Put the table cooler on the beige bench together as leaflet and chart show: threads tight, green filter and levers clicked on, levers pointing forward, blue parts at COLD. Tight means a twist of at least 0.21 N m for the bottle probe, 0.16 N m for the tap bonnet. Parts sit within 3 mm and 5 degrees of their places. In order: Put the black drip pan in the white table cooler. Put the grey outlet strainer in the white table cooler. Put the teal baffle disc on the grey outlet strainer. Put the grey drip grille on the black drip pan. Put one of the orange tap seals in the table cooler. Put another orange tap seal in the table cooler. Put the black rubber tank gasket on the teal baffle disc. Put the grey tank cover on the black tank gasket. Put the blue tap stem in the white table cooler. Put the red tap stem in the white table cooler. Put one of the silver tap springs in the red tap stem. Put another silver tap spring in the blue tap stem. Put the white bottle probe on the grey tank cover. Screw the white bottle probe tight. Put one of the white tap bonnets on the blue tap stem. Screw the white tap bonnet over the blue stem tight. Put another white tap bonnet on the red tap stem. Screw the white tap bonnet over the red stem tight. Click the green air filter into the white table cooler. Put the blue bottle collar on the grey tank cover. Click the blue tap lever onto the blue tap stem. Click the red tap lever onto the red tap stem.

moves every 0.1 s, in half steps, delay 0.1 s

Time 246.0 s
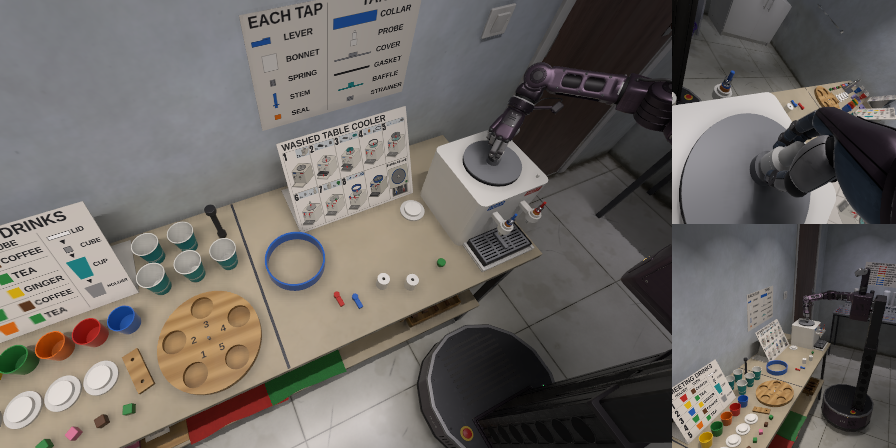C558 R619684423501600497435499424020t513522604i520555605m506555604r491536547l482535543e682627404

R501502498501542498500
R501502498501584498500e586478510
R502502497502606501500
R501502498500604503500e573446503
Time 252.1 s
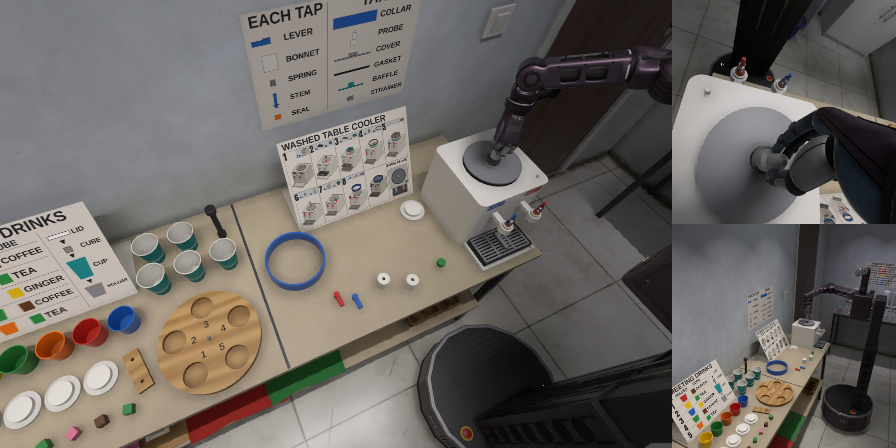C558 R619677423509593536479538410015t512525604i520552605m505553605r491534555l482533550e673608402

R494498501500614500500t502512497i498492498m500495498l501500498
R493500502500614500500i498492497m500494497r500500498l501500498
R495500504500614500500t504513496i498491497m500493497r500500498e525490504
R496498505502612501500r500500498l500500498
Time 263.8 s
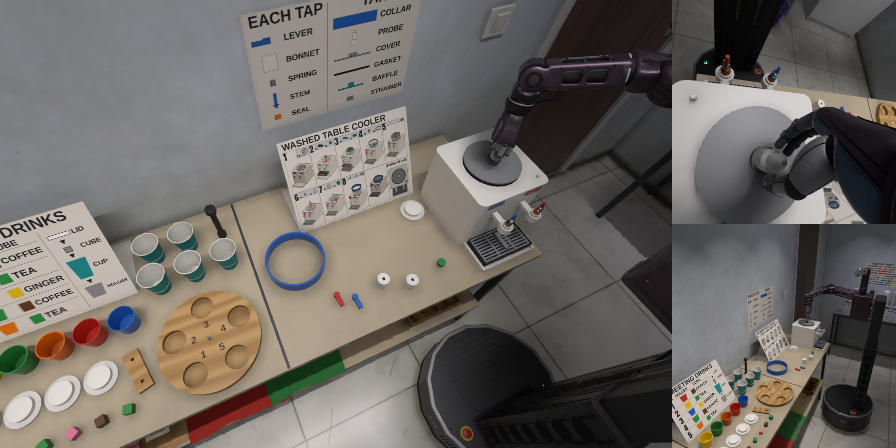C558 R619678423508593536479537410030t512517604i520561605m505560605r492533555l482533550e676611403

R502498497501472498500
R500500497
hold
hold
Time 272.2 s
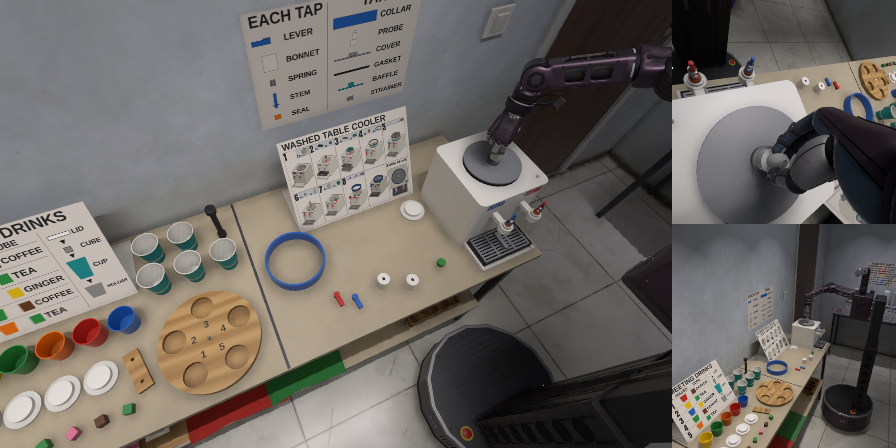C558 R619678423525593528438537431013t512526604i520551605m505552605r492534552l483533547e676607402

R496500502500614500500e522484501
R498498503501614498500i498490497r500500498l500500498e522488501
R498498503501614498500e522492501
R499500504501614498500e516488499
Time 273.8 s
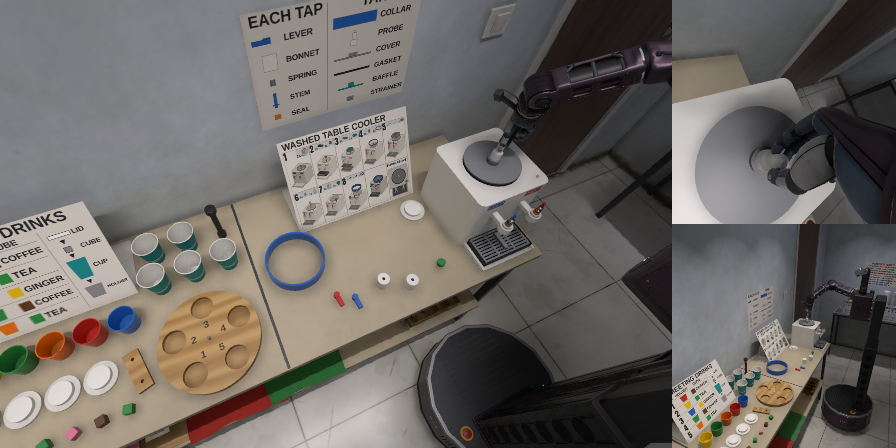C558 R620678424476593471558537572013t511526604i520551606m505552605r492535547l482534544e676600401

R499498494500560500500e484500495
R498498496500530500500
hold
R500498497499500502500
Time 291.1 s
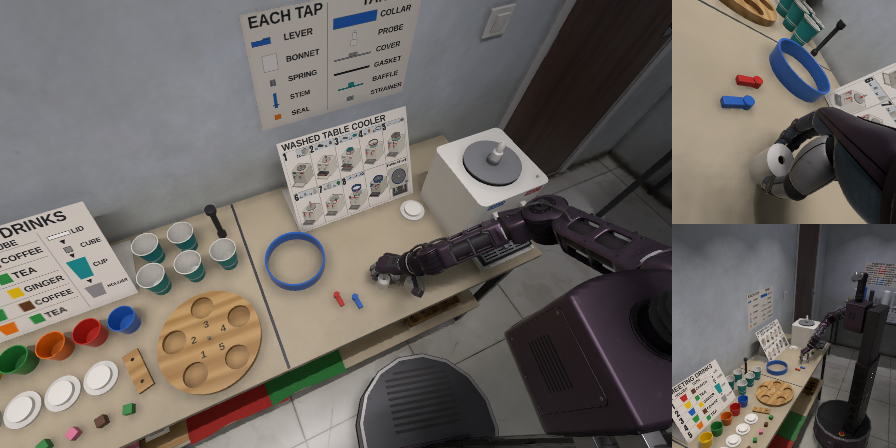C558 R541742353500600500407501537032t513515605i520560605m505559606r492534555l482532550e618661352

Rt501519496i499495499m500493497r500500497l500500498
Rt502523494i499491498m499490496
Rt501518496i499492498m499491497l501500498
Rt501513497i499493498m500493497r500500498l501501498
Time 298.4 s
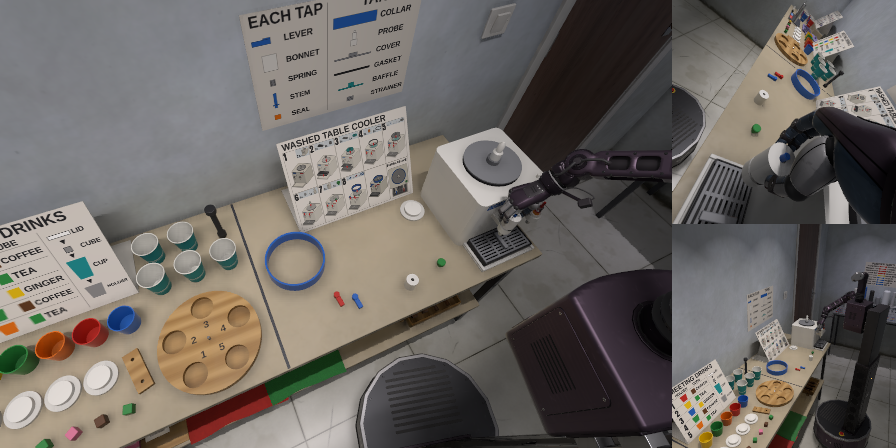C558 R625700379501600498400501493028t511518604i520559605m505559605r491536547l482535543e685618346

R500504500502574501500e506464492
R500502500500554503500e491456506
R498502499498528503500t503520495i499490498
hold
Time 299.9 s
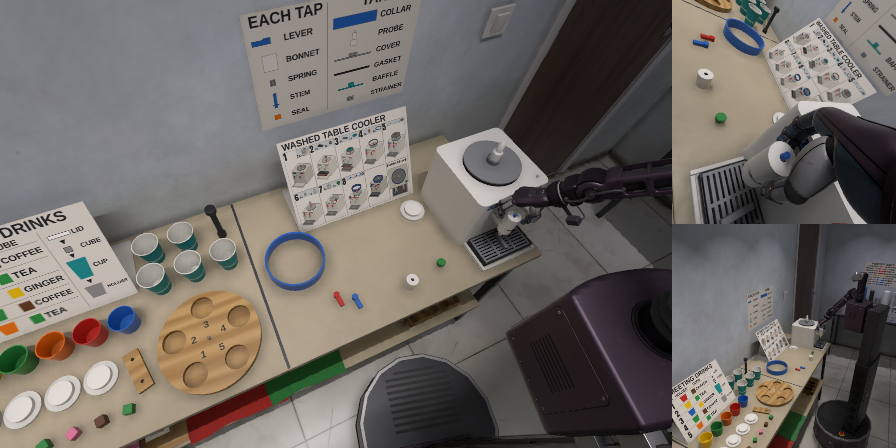C558 R625701380499600497411500546046t512509604i520568605m505568605r491535549l482534544e687612344

Rr500500503
Rr500500503l500500502
Rl500500501
Rl500500501
Rr500500501l500500501
Rl500500501
Rl500500501
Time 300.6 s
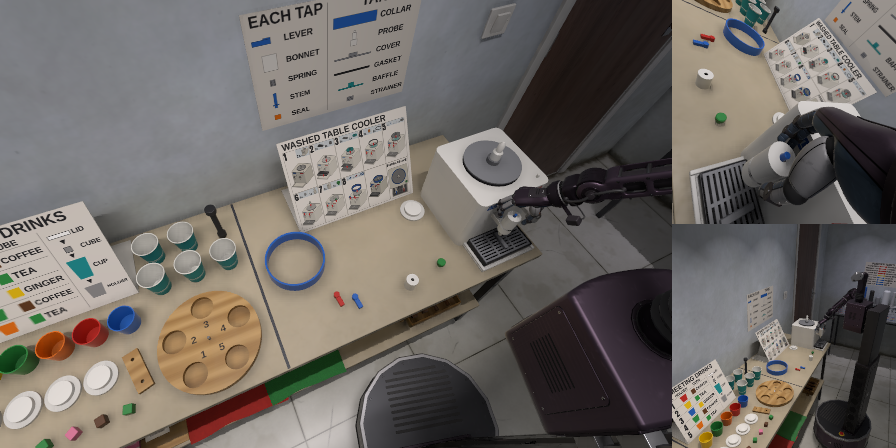C558 R625701380499600498411500546048t513509604i520570605m505570605r491535554l482533549e687611344

Rr500499501
Re513514490
Rl501500501e523538480
Re532548471
hold
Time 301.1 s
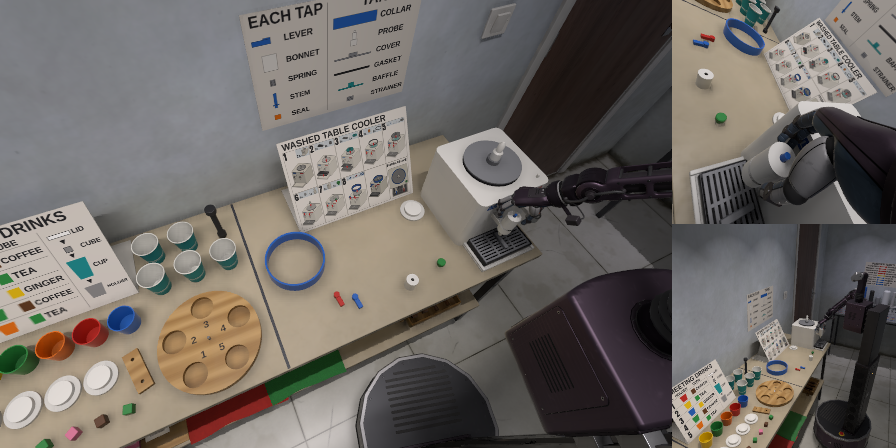C558 R625701380499600497411500546048t513509604i520570605m505570605r491534555l482533550e689615342

hold
hold
hold
hold
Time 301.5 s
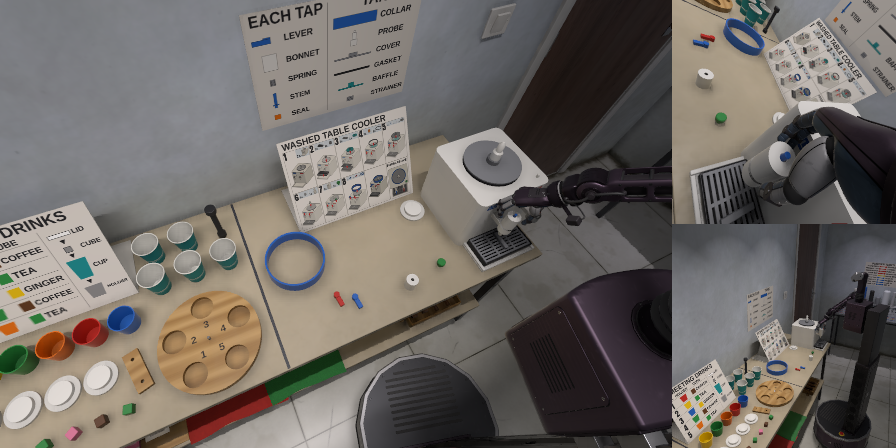C558 R625701379499600498411500546048t513509604i520570605m505570605r491534555l482533550e691618340

hold
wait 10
R498480499
R498456499
R497426498
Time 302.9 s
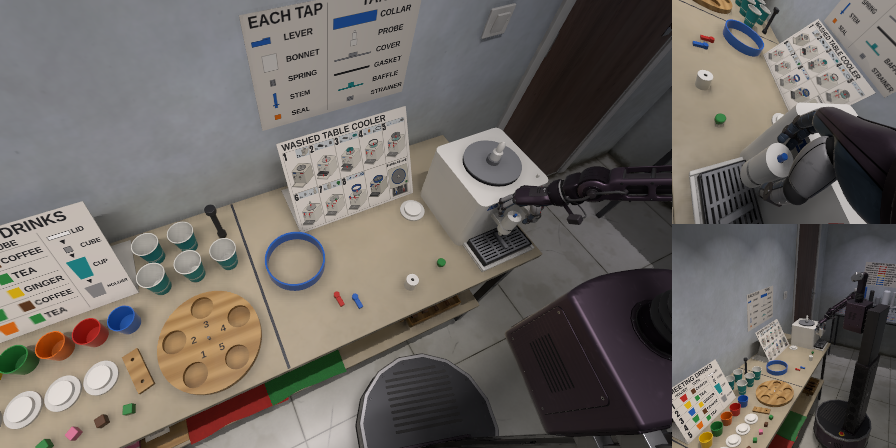C558 R625698380499600498411500546048t513509604i520570605m505570605r491534555l482533550e691618339

R492408497502502501500
R464404500507504510500
R434416505513504520500
R407436507518504526500
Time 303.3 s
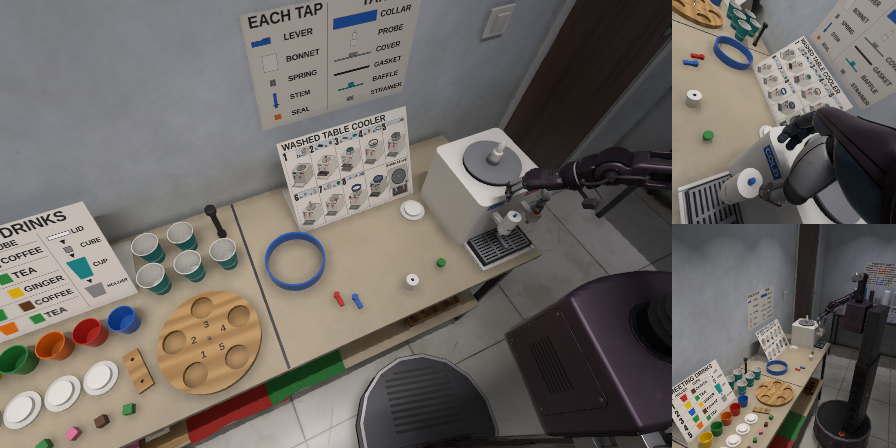C558 R621681380493600501412494547048t513509604i520570605m505570605r491534555l482533550e695613335

R397452509521510529500
R393462509524514531500
R389468503526516532500e455504539
R420476499523518523500e488532536
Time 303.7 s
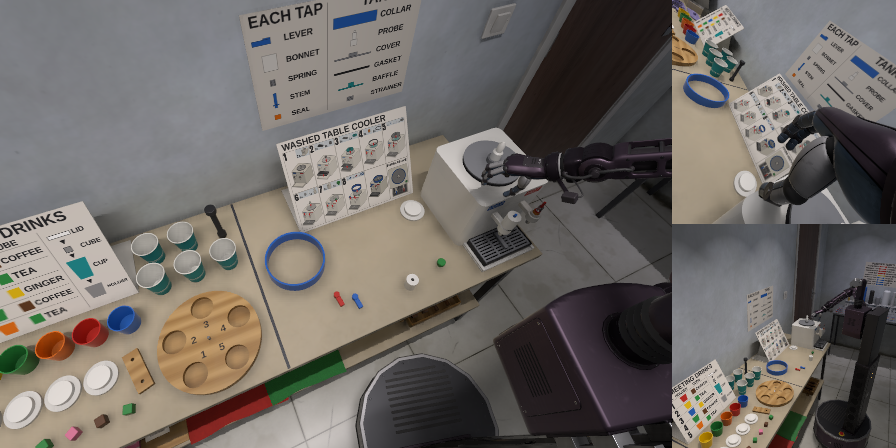C558 R600671383470595510416469544048t513509604i520570605m505570605r491534555l482533550e683602340

Re511556531
R481526505e526588522
Re537606508
Re540614493
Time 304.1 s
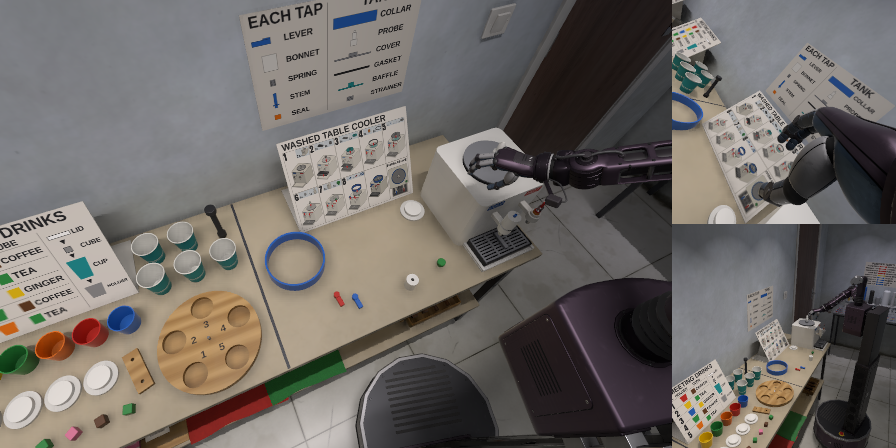C558 R592666384463590521423457547048t513509604i520570605m505570605r491534555l482533550e682605344

Re533612480
Re524620475
Re511634476
Re493638470
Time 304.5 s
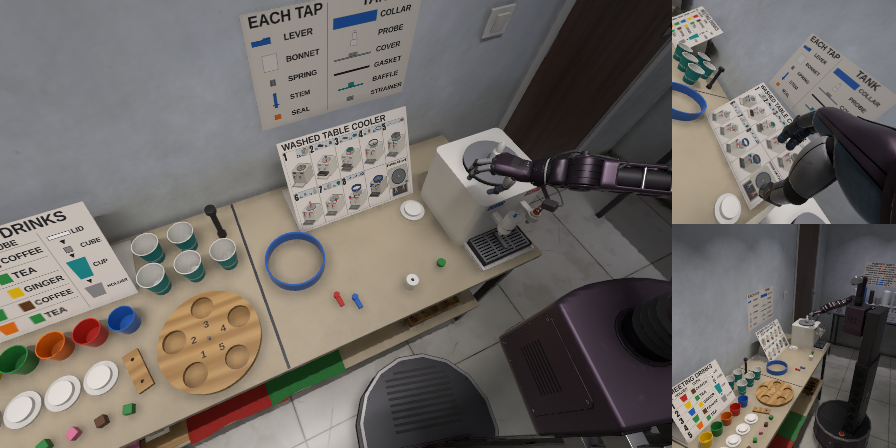C558 R593669383466592520422460548048t513509604i520570605m505570605r491534555l482533550e689629342

Re473642457
Re448642450
Re426638449
Re352672440
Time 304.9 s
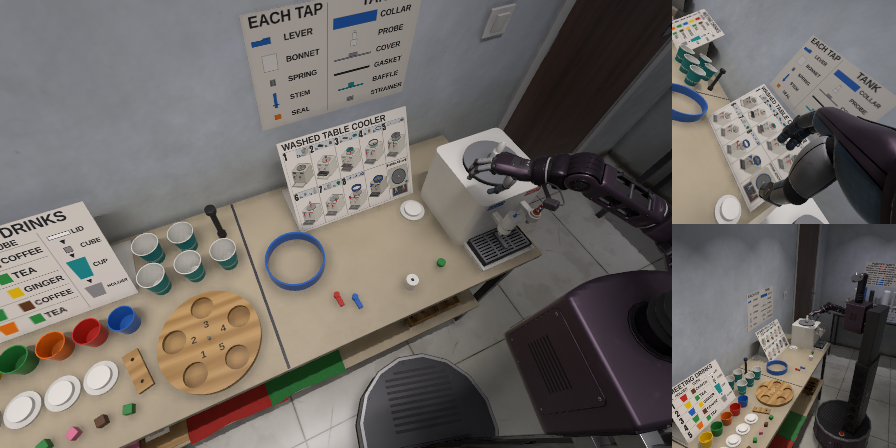C558 R593669383466592520422460548048t513509604i520570605m505570605r491534555l482533550e683656335

Re372628457
hold
hold
hold
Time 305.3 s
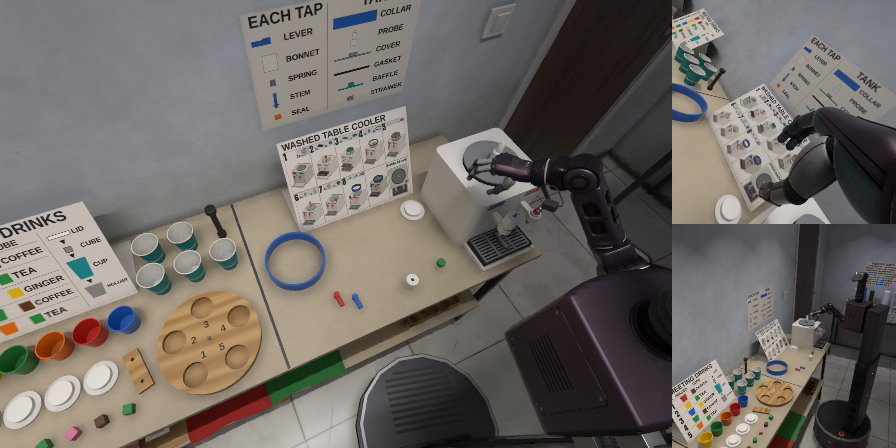C558 R593669383465592520422460548048t513509604i520570605m505570605r491534555l482533550e663679327

hold
hold
R493498500
R494498501
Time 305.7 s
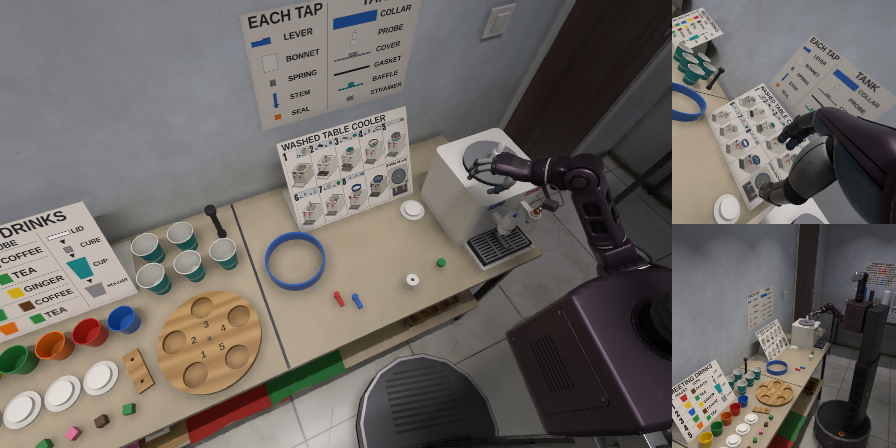C558 R593669383466592521422460548048t513509604i520570605m505570605r491534555l482533550e663679327

hold
hold
R518504493500476490500e550462513
R541510489500454480500e591420526
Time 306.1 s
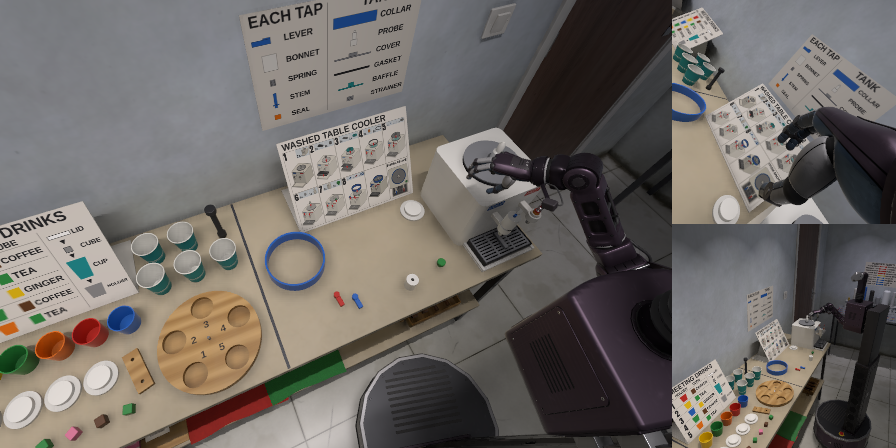C558 R593669383466592520421460547048t513509604i520570605m505570605r491534555l482533550e663679328

R558514487499444474500e598402530
R559514485499442474500e574404529
R557512485498440473500e554412528
R554512486498440473500e537420528
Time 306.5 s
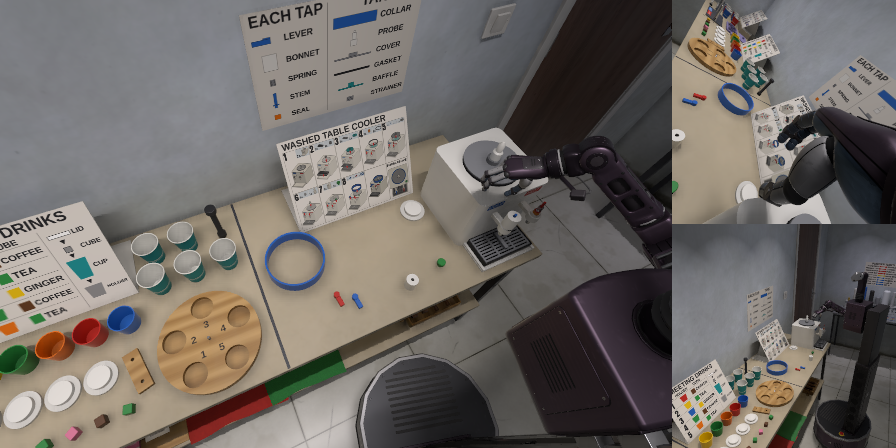C558 R604672380477597509404476512048t513509604i520570605m505570605r491534555l482533550e679662333

R554514486498442473500e522428527
R554516486499442474500e513436525
R550520488501440476500e509430527
R542526492504440475500e503420532
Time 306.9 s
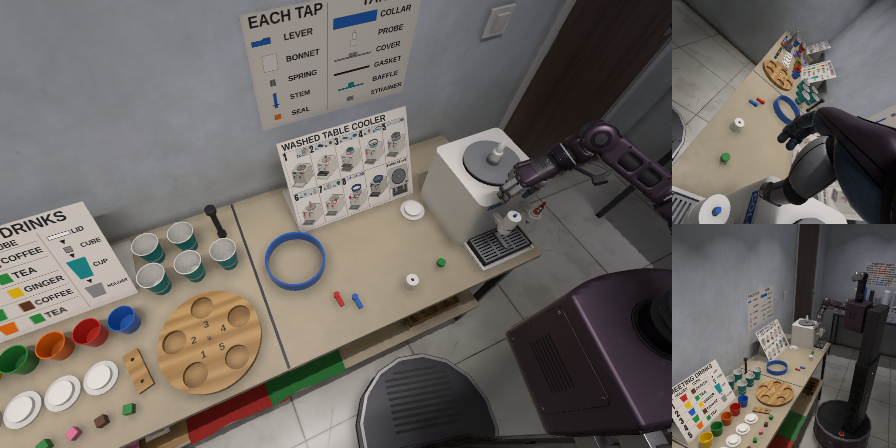C558 R616675377493600502405494471048t513509604i520570605m505570605r491534555l482533550e685647339

R531532499507442478500e490424536
R526538502510442480500e480436535
R521544506512440481500e473448535
R517544508513444483500e471462531
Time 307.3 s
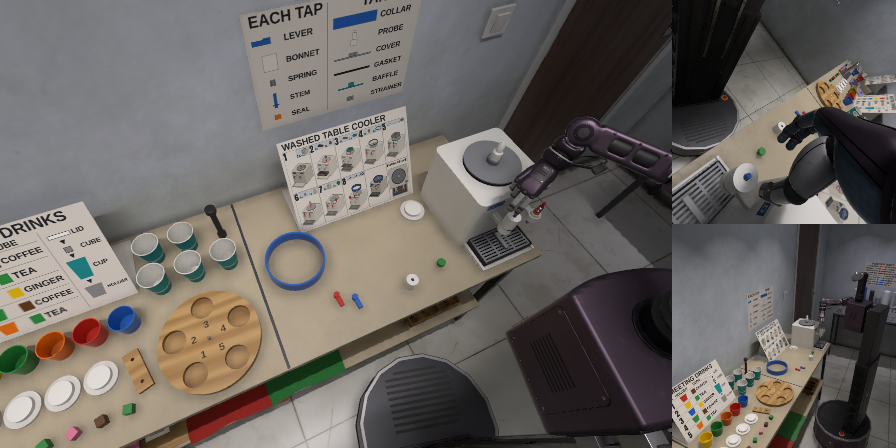C558 R623682378506600507425509435048t513509604i520570605m505570605r491534555l482533550e683633346

R509528504510464487500e480478520
R502510501
R500502497501498498500
hold
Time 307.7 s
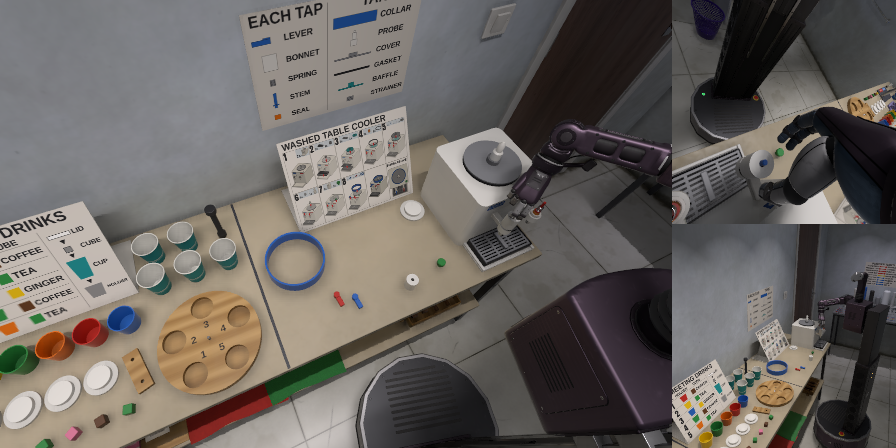C558 R625687379510598514441518421048t513509604i520570605m505570605r491534555l482533550e679627350

hold
R497498498
hold
R500498497
hold
R500500497
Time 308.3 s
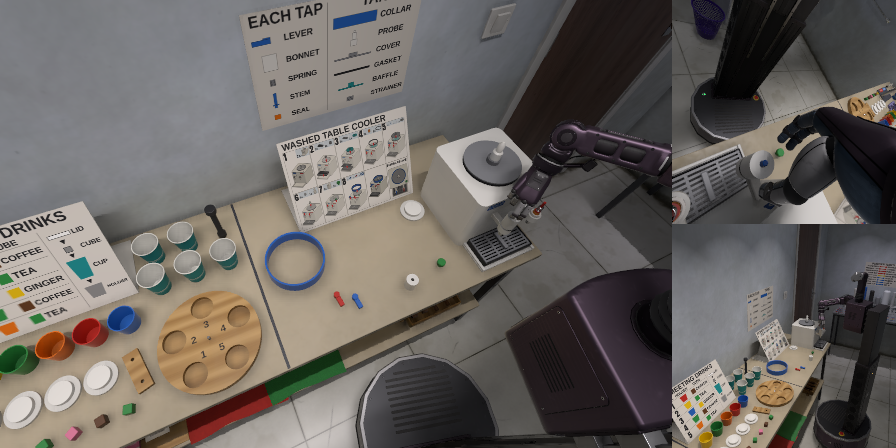C558 R625687379510598514441518421048t513509604i520570605m505570605r491534555l482533550e679627350

hold
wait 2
R498520496e495502504
R498540496e495502504
R498548499e488504509
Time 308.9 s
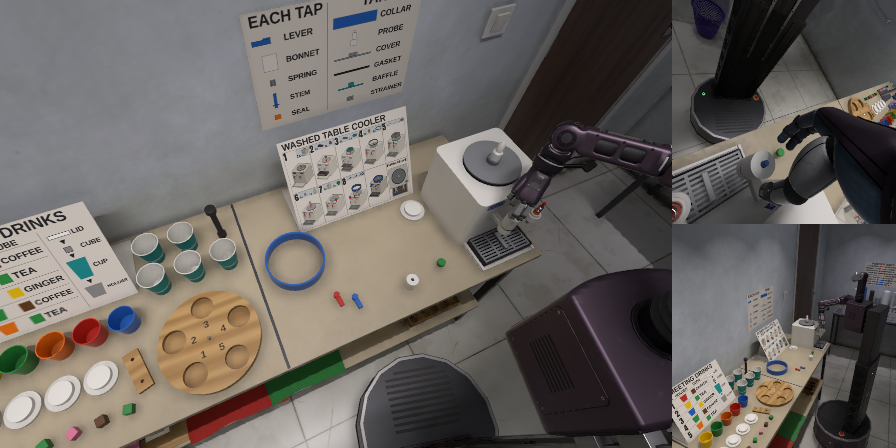C558 R625689379510598514441518421048t513509604i520570605m505570605r491534555l482533550e679628350

R498544499e488504509
R498534499e490504507
R498522499
R498510496
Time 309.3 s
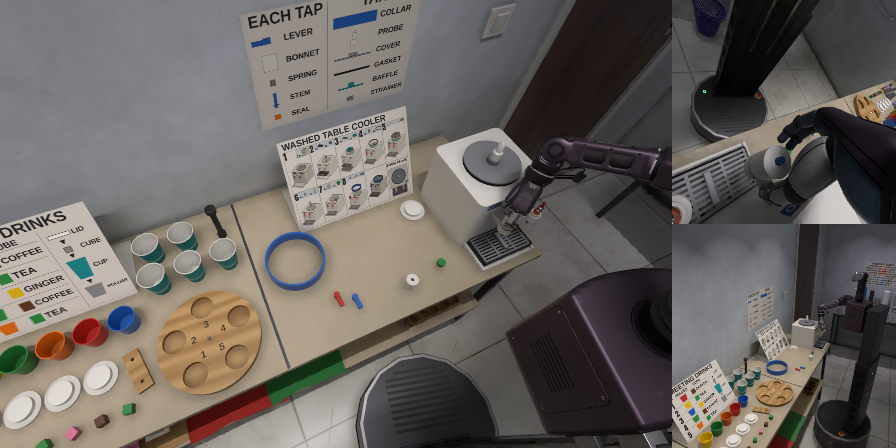C558 R625698379510598514441518421048t513509604i520570605m505570605r491534555l482533550e677628351

hold
hold
R498500499
hold
R498500499500480500500t500503500i500498500m500499500e486492512
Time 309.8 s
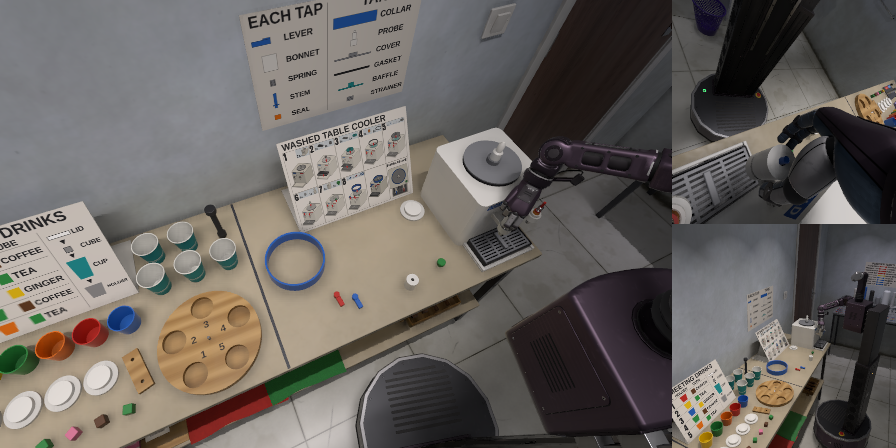C558 R625700379510598514441518421048t513509604i520570605m505570605r491534555l482533550e677629351

R500498497500444500500t501510499i499495500m500495499r500500499l500500499e469472524
R500498497500416500500t500504500i499498500m500498500r501500500l500499500e452454534
R500498497500406500500t500511499i499494500m500494499r500500498l500500499e442444536
R501498498501414498500t499496500i500501500m500500501r500500501l500500501
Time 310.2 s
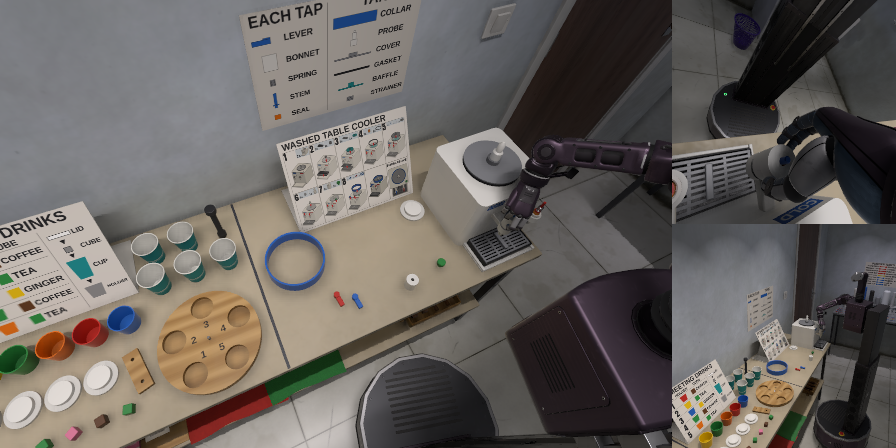C558 R625700379505598517470518406039t513515604i520566605m505567605r492534555l482533550e671624355

R501496498501428498500r500500501
R500498497500450500500t499493500
R500498497498476499500t500497501m500501500
hold
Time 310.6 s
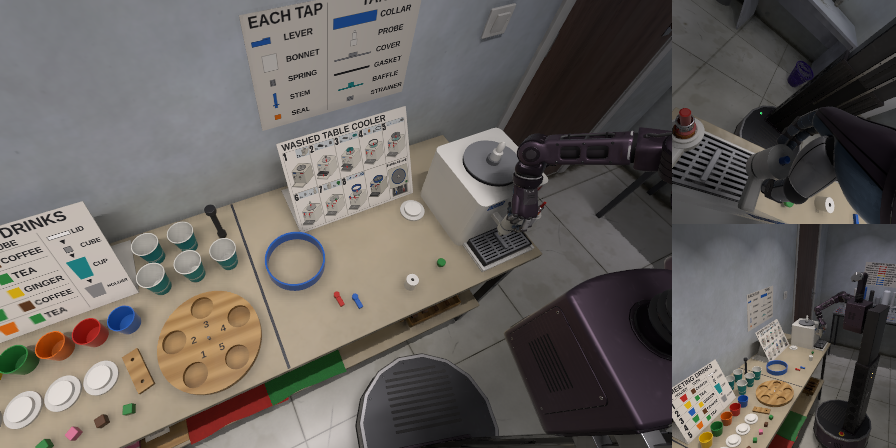C558 R625699379496598517520518404042t512512604i519567605m505566606r492534556l482533550e665619359

Rt500501500
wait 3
R498500499
hold
R500500497
hold
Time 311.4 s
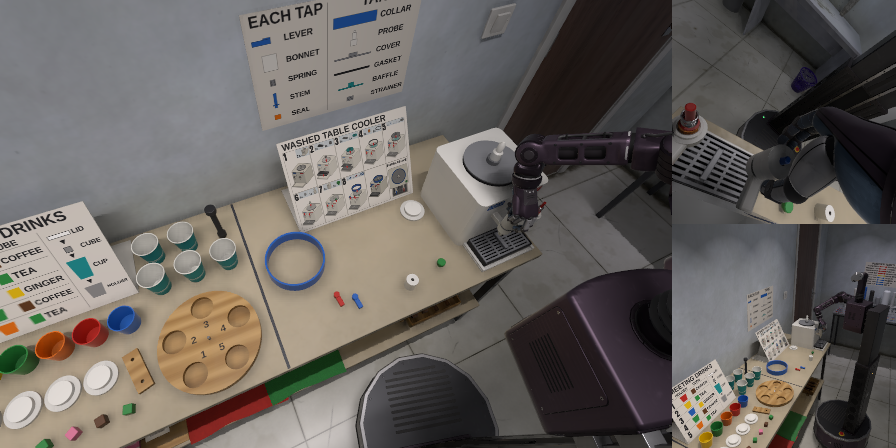C558 R626700379496599517522517404043t512512604i520567605m505567606r492534556l482533551e664620359

Re496482502
Re493484502
hold
hold
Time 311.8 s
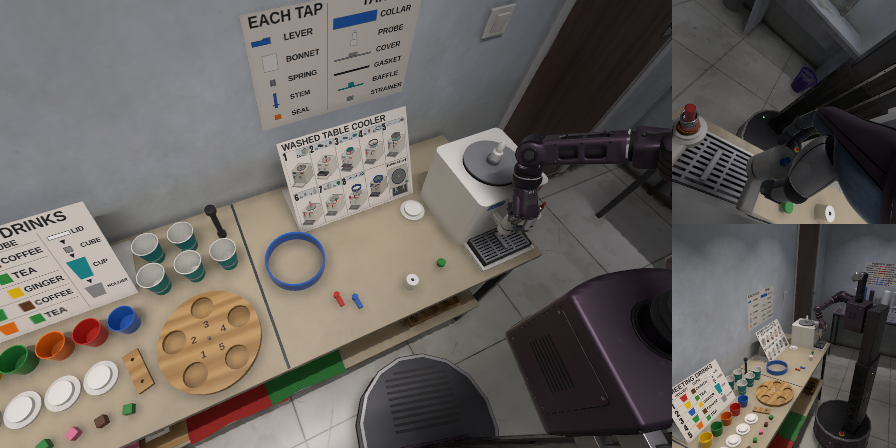C558 R626700379496599517522517404043t512512604i520567605m505567606r492534556l482533551e663618359

Rt500505500i500495500m500495499
hold
Rt500505500m500495500
Rt500504500i500496500m500496500
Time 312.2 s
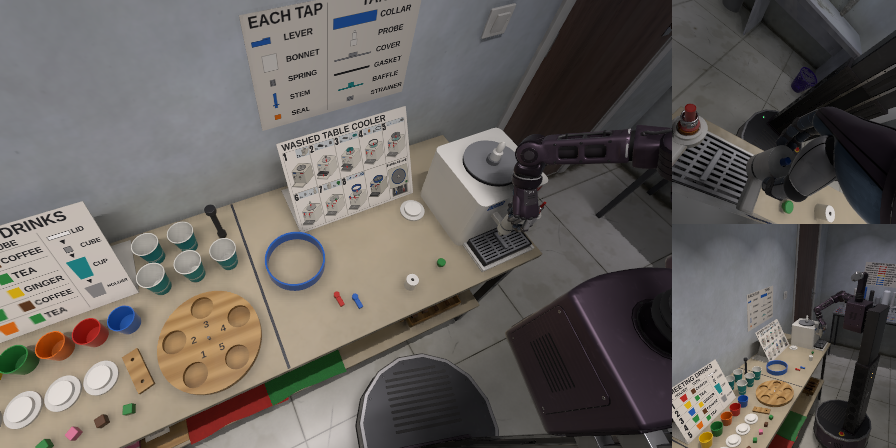C558 R626700379496599517522517404035t512515604i520563605m505563605r492534556l482533551e663618360

Rt500499500i500496500m500496500
Ri500496500m500501500
Rt500505499i500499500m500498499l500500499
R497500500502506501500t501513498i500497499m500495498r500500498l500500498
R496500499502544501500t501514498i500495499m500494499l501500498
